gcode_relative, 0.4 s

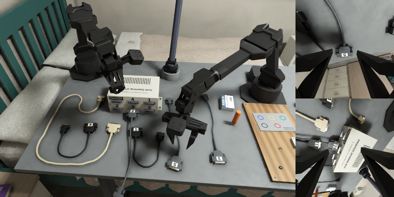R 373 -165 200, -31 -7 -95, -77 -56 30, 66. L 485 108 67, 35 -1 -94, 23 97 8, 50. Camera 908 94 676, -71 -18 -69, -24 97 0

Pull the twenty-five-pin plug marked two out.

T1 G91 G1 X6.7 Y21.8 Z-25.6 A10.7 B3.7 C28.7 S66.0
